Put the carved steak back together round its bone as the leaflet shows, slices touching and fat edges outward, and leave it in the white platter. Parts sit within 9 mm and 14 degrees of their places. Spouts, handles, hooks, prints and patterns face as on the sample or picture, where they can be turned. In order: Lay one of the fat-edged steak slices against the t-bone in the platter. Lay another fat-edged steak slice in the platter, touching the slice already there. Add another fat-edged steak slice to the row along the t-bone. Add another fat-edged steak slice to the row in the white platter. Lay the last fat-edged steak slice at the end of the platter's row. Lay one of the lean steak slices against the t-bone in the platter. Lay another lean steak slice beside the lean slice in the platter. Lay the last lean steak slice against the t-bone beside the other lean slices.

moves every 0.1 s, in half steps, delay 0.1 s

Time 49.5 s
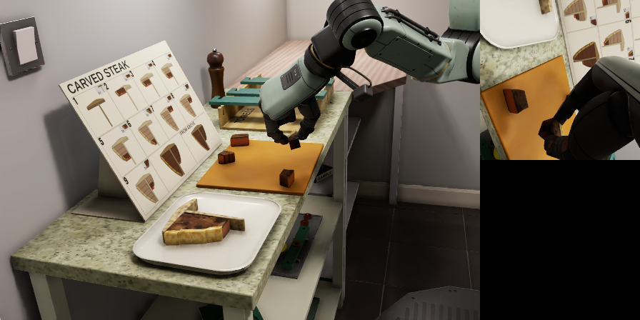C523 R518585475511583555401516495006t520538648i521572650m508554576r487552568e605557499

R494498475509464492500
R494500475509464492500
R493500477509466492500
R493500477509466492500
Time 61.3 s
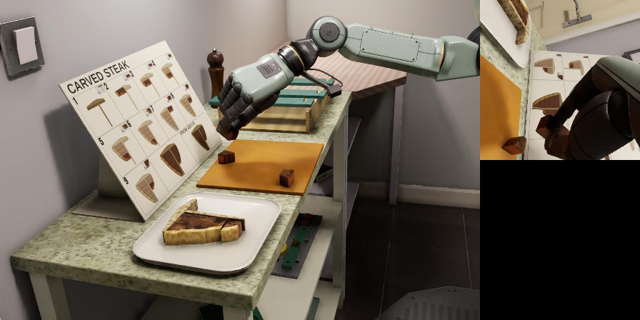C523 R488585493440577523438474426005t519539648i521573650m509554576r487551568e623557505

R498502470495522513500
R497502472494520511500
R496500473495516509500
R496502473496516507500
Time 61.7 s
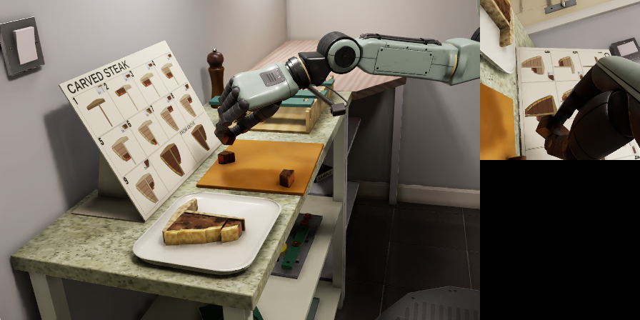C523 R487585487438572530429465438005t519539648i521573650m509554576r487551568e626557508

R496502473494518506500
R496500473494518506500
R495500471494518506500
R495502471494518506500
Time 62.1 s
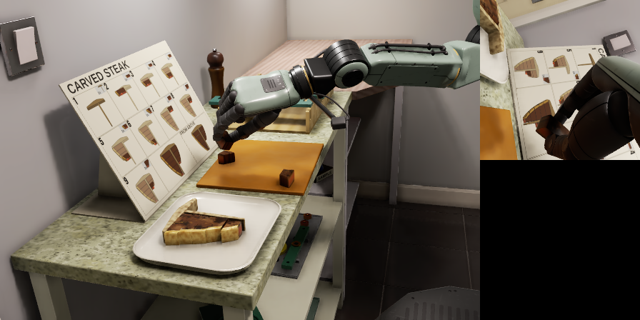C523 R486585481439571535424459450005t519539648i521573650m509554576r487551568e625557509

R495502466492520506500
R491502457488526504500
R490502448484530503500
R488504441482532502500
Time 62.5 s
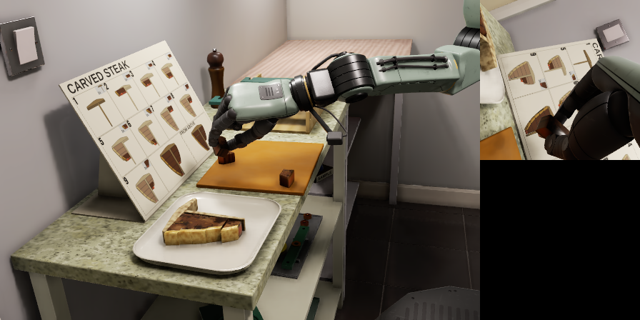C523 R485586473443571540418453467005t519539648i521573650m509554576r487551568e618558508

R487506439481532500500
R488506437480530497500
R488508435480530497500
R488510435479532495500
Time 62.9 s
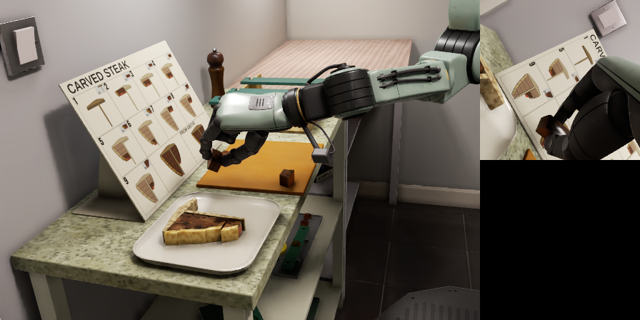C523 R483587459452577542414450494005t519539648i521573650m509554576r487551568e605557498

R487512434479532495500
R487518434482530496500
R488522441485528499500
R493522459491520501500
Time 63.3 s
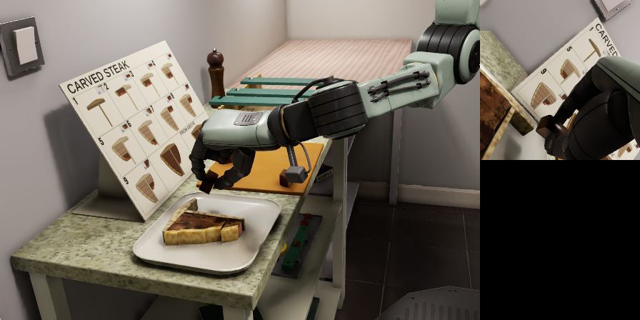C523 R480591445464584540415453522005t519539648i521573650m509554576r487551568e591552482

R496520480496514501500
R501512492
R501502498
hold
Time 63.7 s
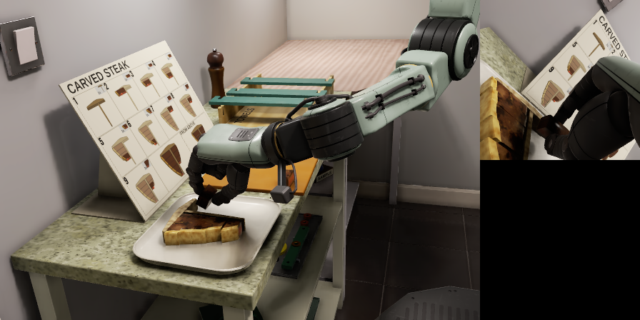C523 R480595440467585541418453531005t519539648i521573650m509554576r487551568e584548474

hold
R498516499496500501500t501504499i501495499
R498530499495502502500t500501500i500499500
R498526499497502503500t500499500i500501500
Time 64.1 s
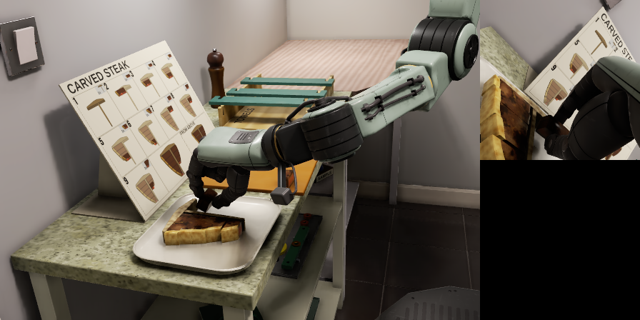C523 R480597440467586539418453532006t519539648i521573650m509554576r487551568e584548474

R499514497
R498504499t500499500i500501500
R496496501t500499500
R490492505t500496500i499504500
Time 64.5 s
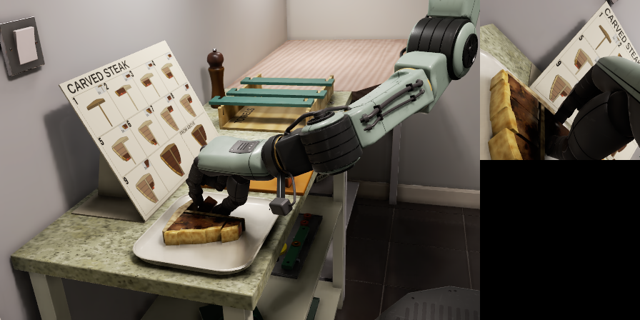C523 R479600440466586539419452533008t519537648i521575650m509554576r487551568e584547473

R483490507t501492500i499508500m500499505r500499504
R478490507t501490500i499510499r500498507
R476492509t500490500i499510499m500498506r500497508
R478496507i499506500m499500507r500499506
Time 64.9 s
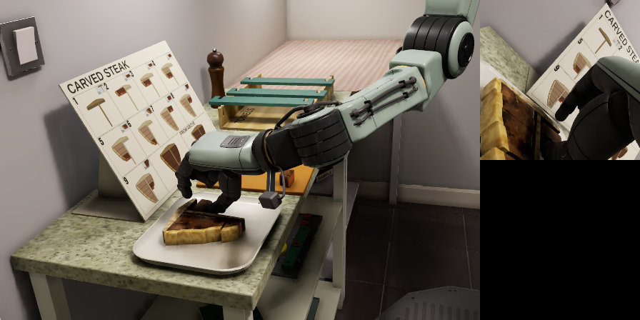C523 R475598442466586539419453533021t520528648i520584650m509552580r487549573e582547473

R485500506m499500508r500500504
R493500502r500500503
Rr500500502
hold
